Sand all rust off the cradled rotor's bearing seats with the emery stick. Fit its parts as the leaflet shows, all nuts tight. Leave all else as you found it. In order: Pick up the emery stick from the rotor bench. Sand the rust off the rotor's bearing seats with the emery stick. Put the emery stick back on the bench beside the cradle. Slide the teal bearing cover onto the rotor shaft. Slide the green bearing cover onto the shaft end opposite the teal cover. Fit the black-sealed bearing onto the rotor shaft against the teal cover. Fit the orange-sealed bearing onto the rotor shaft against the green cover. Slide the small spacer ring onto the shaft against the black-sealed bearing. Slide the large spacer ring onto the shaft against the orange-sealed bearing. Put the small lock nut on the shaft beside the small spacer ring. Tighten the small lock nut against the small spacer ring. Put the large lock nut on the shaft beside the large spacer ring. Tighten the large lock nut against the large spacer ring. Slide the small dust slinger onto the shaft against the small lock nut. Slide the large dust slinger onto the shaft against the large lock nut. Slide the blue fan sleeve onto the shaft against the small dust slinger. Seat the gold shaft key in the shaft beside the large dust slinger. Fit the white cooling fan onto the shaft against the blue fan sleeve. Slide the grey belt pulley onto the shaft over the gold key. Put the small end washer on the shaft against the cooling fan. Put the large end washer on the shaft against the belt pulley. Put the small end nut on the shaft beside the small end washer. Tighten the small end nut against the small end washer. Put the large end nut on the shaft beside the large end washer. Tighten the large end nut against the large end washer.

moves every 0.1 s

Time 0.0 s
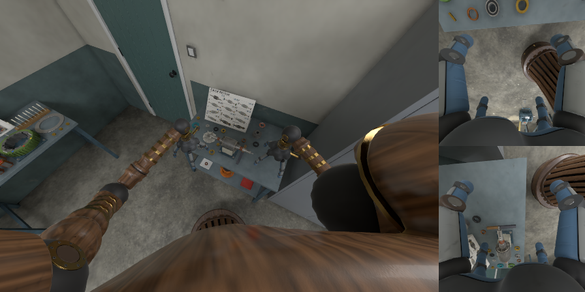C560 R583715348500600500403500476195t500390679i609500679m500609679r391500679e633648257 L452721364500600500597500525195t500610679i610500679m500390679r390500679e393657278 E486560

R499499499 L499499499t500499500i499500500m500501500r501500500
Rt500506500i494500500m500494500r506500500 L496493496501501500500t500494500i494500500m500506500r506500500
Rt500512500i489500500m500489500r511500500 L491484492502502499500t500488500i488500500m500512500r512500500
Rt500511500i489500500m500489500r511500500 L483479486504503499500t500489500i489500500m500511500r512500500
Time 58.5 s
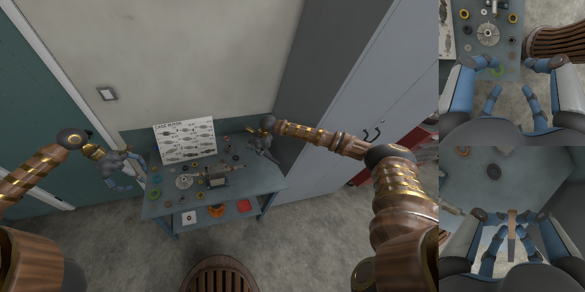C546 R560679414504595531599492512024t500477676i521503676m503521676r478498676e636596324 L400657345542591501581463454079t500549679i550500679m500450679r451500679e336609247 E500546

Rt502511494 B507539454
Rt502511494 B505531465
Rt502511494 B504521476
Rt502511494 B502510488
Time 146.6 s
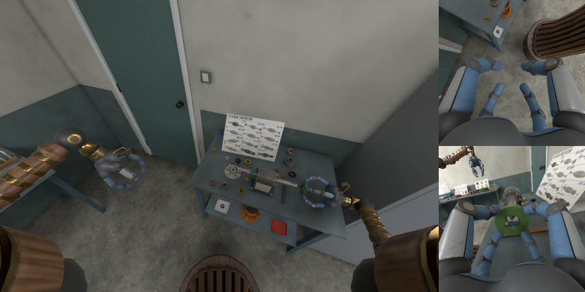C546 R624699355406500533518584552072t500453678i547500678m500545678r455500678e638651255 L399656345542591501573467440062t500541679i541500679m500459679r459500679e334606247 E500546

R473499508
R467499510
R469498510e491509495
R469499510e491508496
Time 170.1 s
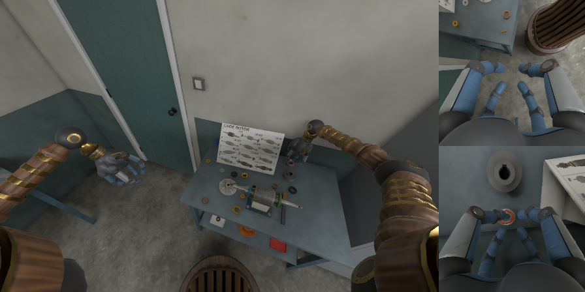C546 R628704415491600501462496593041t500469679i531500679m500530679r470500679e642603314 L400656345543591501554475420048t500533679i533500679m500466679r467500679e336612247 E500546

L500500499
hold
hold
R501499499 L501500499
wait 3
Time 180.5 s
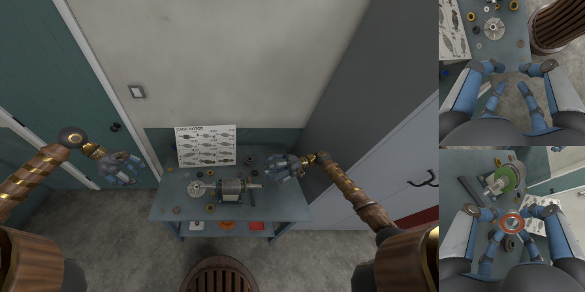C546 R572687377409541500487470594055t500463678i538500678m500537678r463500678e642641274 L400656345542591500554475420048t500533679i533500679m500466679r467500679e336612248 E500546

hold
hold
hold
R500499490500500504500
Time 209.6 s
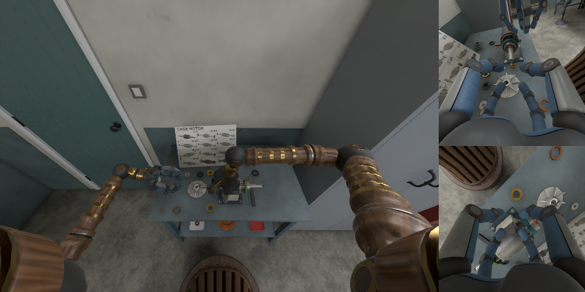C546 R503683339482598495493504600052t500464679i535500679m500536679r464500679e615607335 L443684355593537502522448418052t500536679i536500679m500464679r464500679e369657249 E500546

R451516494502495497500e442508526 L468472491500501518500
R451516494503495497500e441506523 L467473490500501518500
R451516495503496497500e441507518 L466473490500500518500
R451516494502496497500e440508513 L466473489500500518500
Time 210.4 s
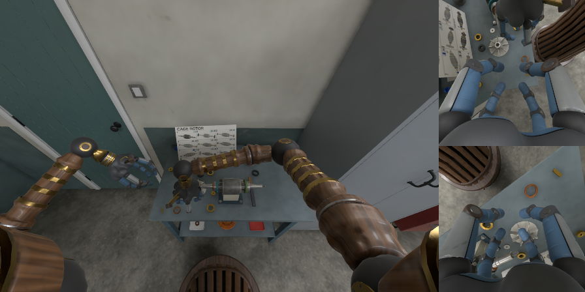C546 R457700334495600498479501598052t500464679i535500679m500536679r464500679e562613347 L410662347556583501547469418052t500536679i536500679m500464679r464500679e343625247 E500546

R453520494502496497500e441506494 L473480492500500514500
R456522495502496498500e445506491 L482486494500500510500
R469521497502497499500 L491493497500501506500
R483516498
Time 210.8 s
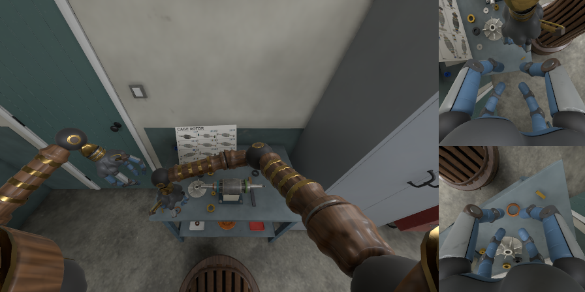C546 R439710332501600499474501596052t500464679i535500679m500536679r464500679e540616344 L400657345543591501552477418052t500536679i536500679m500464679r464500679e339614247 E500546

R494509500
hold
hold
hold
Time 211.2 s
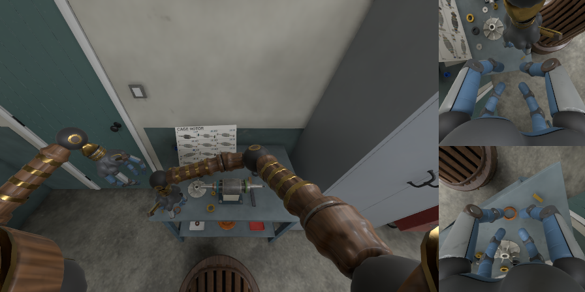C546 R437712332500600500473500596052t500464679i535500679m500536679r464500679e538617343 L400657345542591501551477417052t500536679i536500679m500464679r464500679e338614247 E500546

hold
hold
R501499499
R502499499 L502498499
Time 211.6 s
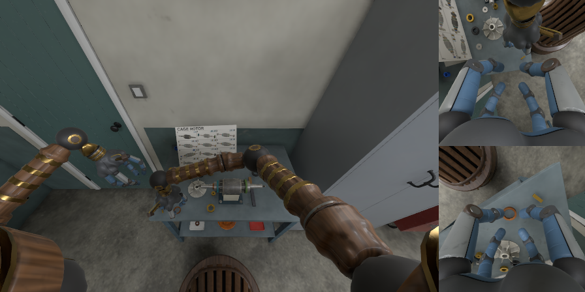C546 R437712332500600500473500596052t500464679i535500679m500536679r464500679e538617343 L400657345542591501551477417052t500536679i536500679m500464679r464500679e338614247 E500546

R503499500 L503498499
R503499500
hold
hold
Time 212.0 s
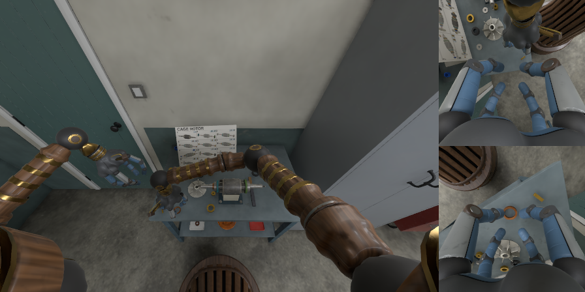C546 R437712333500600500473500596052t500464679i535500679m500536679r464500679e539617343 L401657345542591501551477417052t500536679i536500679m500464679r464500679e338614248 E500546

R503510498
R505520497
R505524498e497510495
R504521499500500500500
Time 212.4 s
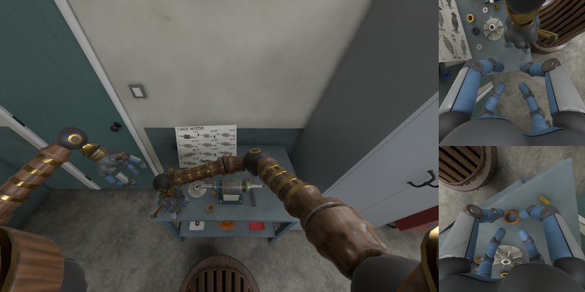C546 R438718332500600500473500596052t500464679i535500679m500536679r464500679e539621341 L401657345542591501551477417052t500536679i536500679m500464679r464500679e338614248 E500546

R503515499
R501508498
hold
Rt500505500i495500500m500494500r505500500
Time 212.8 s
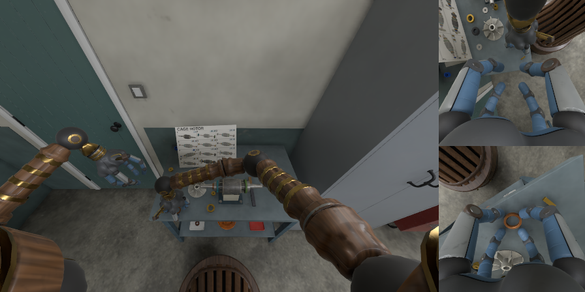C546 R439723332500600500473500596051t500465679i535500679m500535679r465500679e538622340 L401656345542591501551477417052t500536679i536500679m500464679r464500679e338614248 E500546

Rm500490500
Rt500505500i495500500m500495500r505500500
Rt500505500i495500500m500495500r505500500
Rt500505500i495500500r505500500
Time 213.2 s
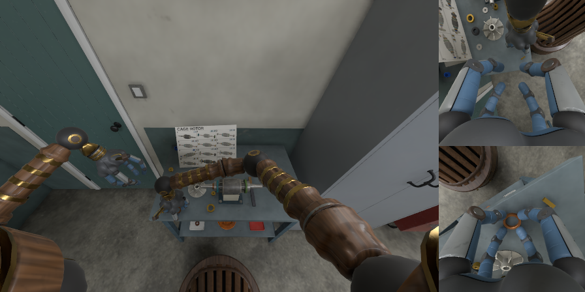C546 R439723332500600500473500596039t500470679i531500679m500529679r469500679e538622340 L401656345542591501551477417052t500536679i536500679m500464679r464500679e338614248 E500546

Rt500501499i499500499m500499499r501500499
Rt500506496i490500495m501489495r509500495
Rt500504497i493500496m501492496r506500496
R501500500r505500498
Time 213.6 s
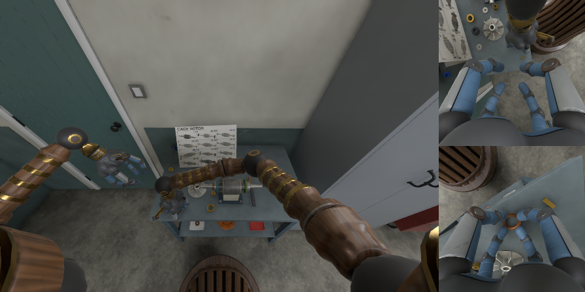C546 R439723332500600500473500596035t500472678i528500678m500527678r473500677e539623340 L401656345542591501551477417052t500536679i536500679m500464679r464500679e338614248 E500546

R501498500t500504499
R501494499
R501490499i494500498
R501487499i496500499r503500499
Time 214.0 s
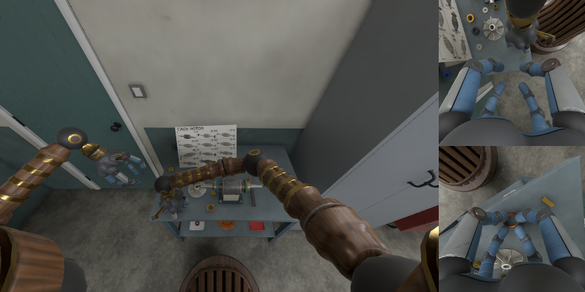C546 R439722332500600500473500596028t500475677i524500676m500523676r476500676e539622341 L401656345542591501551477417052t500536679i536500679m500464679r464500679e338614248 E500546

R501485499t500502499i497500499m500497499r503500499
R502488499t500498502i504500503m500505503r497500503
R501494499t500501500i499500500m500500501r501500500
Rt500508496i488500494m500489494r512500494e496496501
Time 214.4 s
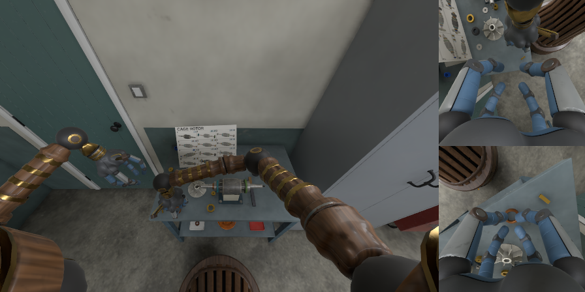C546 R439717332500600500473500596028t500475678i524500677m500523677r476500678e540620342 L401656345542591501551477417052t500536679i536500679m500464679r464500679e338614248 E500546

R501499499t500501500i500500501m500500501r501500500
Rt500503499i496500498m500496498r505500498
Rt500495503i507500504m500507504r494500504
Rt500496502i506500503m500507503r493500503
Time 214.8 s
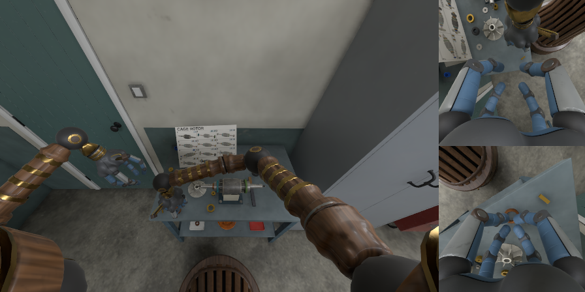C546 R439717332500600500473500596019t500479676i518500675m500518675r482500675e539619342 L401656345542591501551477417052t500536679i536500679m500464679r464500679e338614248 E500546

R501498499t500493503i510500504m500511504r490500504
R501494499t500489501i512500502m500513502r487500502
R501490499t500490501i511500501m500511501r488500501
R501488499t500493500i508500500r492500500
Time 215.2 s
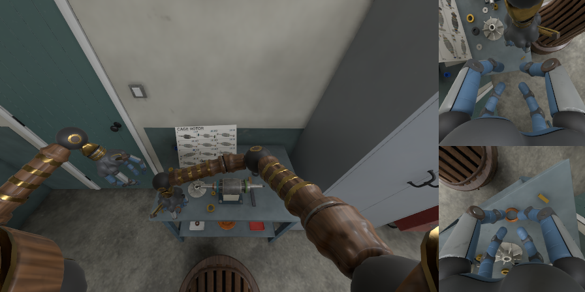C546 R439715332500600500473500596042t500469679i530500679m500530679r470500679e540618343 L401656345542591501551477417052t500536679i536500679m500464679r464500679e338614248 E500546

R501488499
R501492499
hold
hold
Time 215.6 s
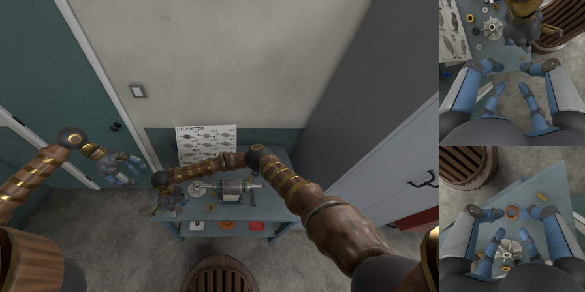C546 R439712332500600500473500596051t500464679i536500679m500535679r464500679e540617343 L401656345542591501551477417052t500536679i536500679m500464679r464500679e338614248 E500546

hold
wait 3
R501510499
R501520498e495508495
R501525497e495510494
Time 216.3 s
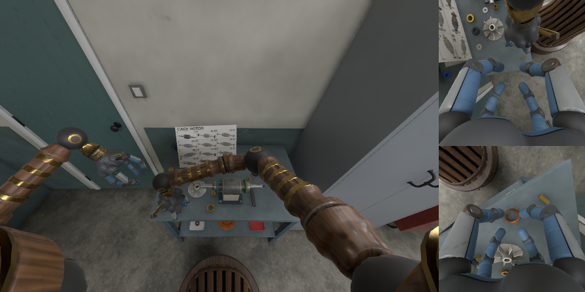C546 R439716332500600500473500596051t500464679i536500679m500535679r464500679e539619342 L401656345542591501551477417052t500536679i536500679m500464679r464500679e338614248 E500546

R501522499e495510494
R502515498
R501507499
R501502499
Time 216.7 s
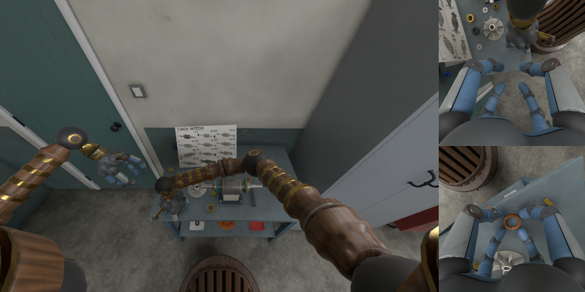C546 R439723332500600500473500596051t500464679i536500679m500535679r464500679e539622340 L401656345542591501551477417052t500536679i536500679m500464679r464500679e338614248 E500546

Rm500501500
Rt500503500i498500500m500497500r502500500
Rt500508500i492500500m500495500r508500500
Rt500505500i490500500r510500500
Rt500505500i495500500m500495500r505500500
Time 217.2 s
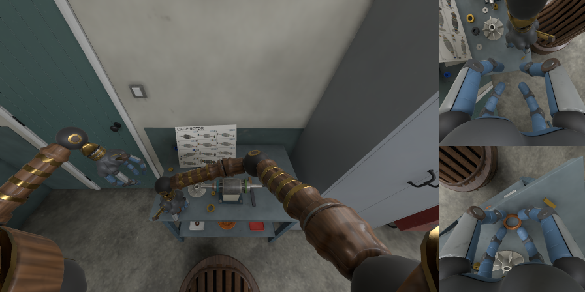C546 R439723332500600500473500596041t500470679i530500679m500531679r470500679e539622340 L401656345542591501551477417052t500536679i536500679m500464679r464500679e338614248 E500546

Rt500504500i496500500m500495500r504500500
Ri501500500m500495500r499500500
Rt500506497i489500495m500490495r511500495
Rt500503497i491500496m500493496r509500496
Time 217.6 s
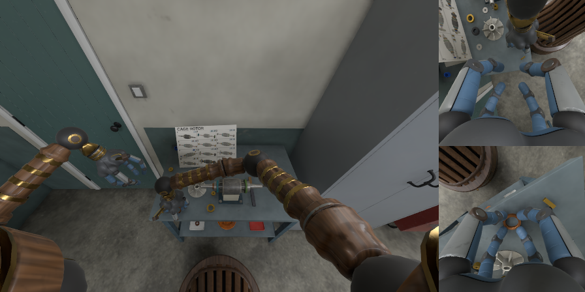C546 R439723332500600500473500596036t500473679i528500679m500528679r472500679e539622341 L401656345542591501551477417052t500536679i536500679m500464679r464500679e338614248 E500546

Ri492500497r508500497
R501499499m500495497r507500497
R501496499t500503499i493500497m500495498
R501492499
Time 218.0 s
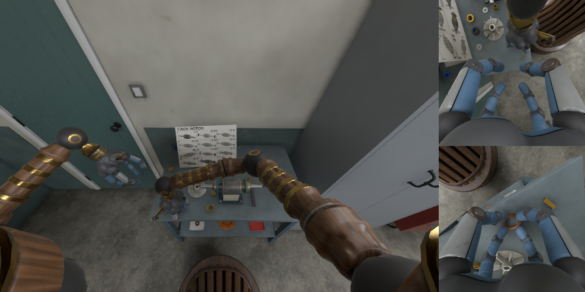C546 R439723332500600500473500596032t500474677i526500678m500526677r474500678e539622341 L401656345542591501551477417052t500536679i536500679m500464679r464500679e338614248 E500546

R501489499m500497499r505500498
R501486499t500501499i496500498m500497499r504500498
R501485499t500502499i495500498m500497498r505500498
R501490499t500503499i494501497m500496498r506500497
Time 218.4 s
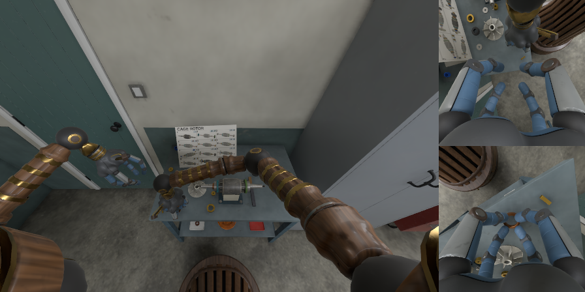C546 R439717332500600500473500596026t500476676i523499677m500522676r477500677e540620342 L401656345542591501551477417052t500536679i536500679m500464679r464500679e338614248 E500546

Ri493501497m500496498r507500497
Rt500503499i493500497m500495498r507500497
Rt500503499i494500498m500495498r506500498
Rt500495503i508500504m500508504r492500504
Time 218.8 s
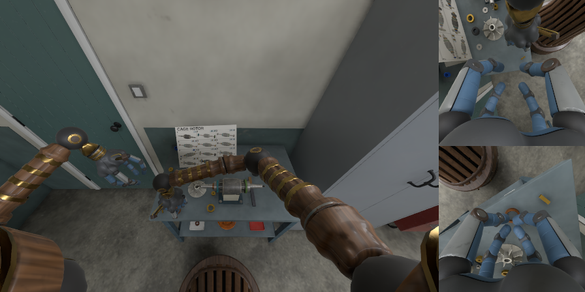C546 R439717332500600500473500596017t500480675i515500673m500517673r485500673e540620342 L401656345542591501551477417052t500536679i536500679m500464679r464500679e338614248 E500546

Rt500500501i501500501m500501501r499500501
R501504499t500495503i510500505m500508505r490500505e496498500
R501508499m500504503e496501498
R501506499
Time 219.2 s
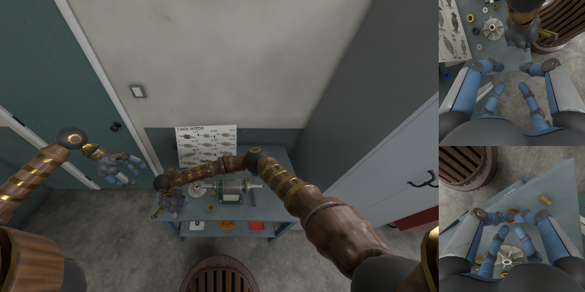C546 R439719332500600500473500596029t500476678i523500678m500524678r477500678e539620342 L401656345542591501551477417052t500536679i536500679m500464679r464500679e338614248 E500546

hold
hold
R501492499t500497500i503500500m500503500r497500500
R501485499t500492500i508500500m500508500r492500500
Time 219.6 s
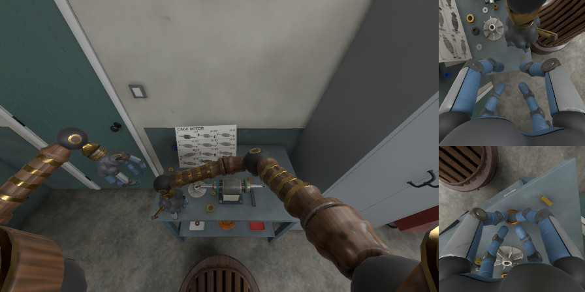C546 R439719332500600500473500596031t500474679i525500679m500525679r475500679e539620342 L401657345542591501551477417052t500536679i536500679m500464679r464500679e338614248 E500546

R501481499t500490500i510500500m500510500r490500500
R501483499t500493500
R501489499
hold
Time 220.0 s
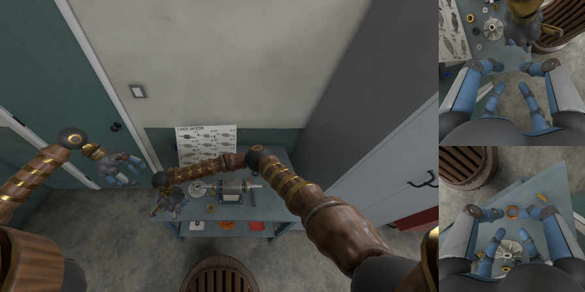C546 R439712332500600500473500596051t500464679i535500679m500535679r465500679e540618343 L401657345542591501551477417052t500536679i536500679m500464679r464500679e338614248 E500546

hold
hold
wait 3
R500510499e496502498
R500520498e494507495
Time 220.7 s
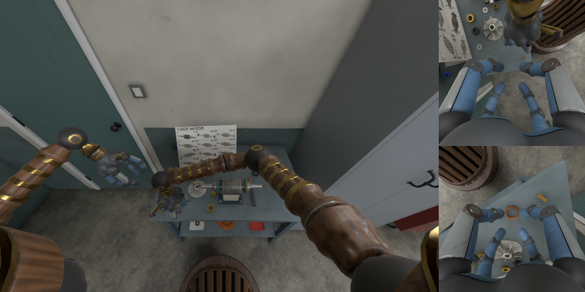C546 R439714332500600500473500596051t500464679i536500679m500536679r464500679e540618343 L401657345542591501551477417052t500536679i536500679m500464679r464500679e338614248 E500546

R500524498e494511493
R500522498e495511493
R501516498e497508495
R501508499
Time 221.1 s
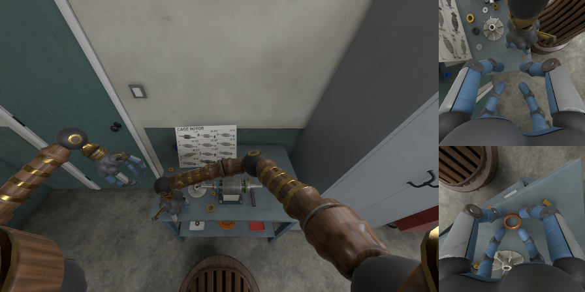C546 R439723331500600500473500596051t500464679i536500679m500536679r464500679e538622340 L401657345542591501551477417052t500536679i536500679m500464679r464500679e338614248 E500546

hold
Rt500502500i498500500m500498500r502500500
Rt500508500i492500500m500492500r508500500
Rt500503499i495500498m500495498r505500498
